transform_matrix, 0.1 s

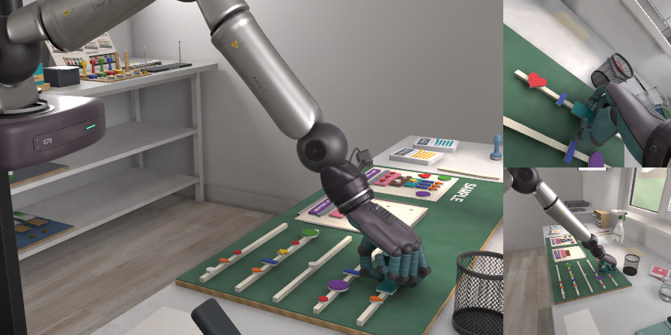R 729 25 768, 0 0 -100, 99 -17 0, 12, tips 17 26 107, 18 63 108, 7 44 74, -10 40 65, -21 39 59. Camera 871 -883 1216, -36 89 -28, 93 37 -1
matrix: 0.170 0.985 0.000 0.729 0.985 -0.170 0.003 0.025 0.003 0.000 -1.000 0.768; gripper: 0.012; thumb: 0.017 0.026 0.107; index: 0.018 0.063 0.108; middle: 0.007 0.044 0.074; ring: -0.010 0.040 0.065; little: -0.021 0.039 0.059

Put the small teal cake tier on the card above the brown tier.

matrix: 0.170 0.986 0.000 0.729 0.986 -0.170 0.003 0.025 0.003 0.000 -1.000 0.769; gripper: 0.000; thumb: 0.017 0.030 0.106; index: 0.019 0.057 0.106; middle: 0.007 0.044 0.071; ring: -0.010 0.040 0.063; little: -0.021 0.039 0.056
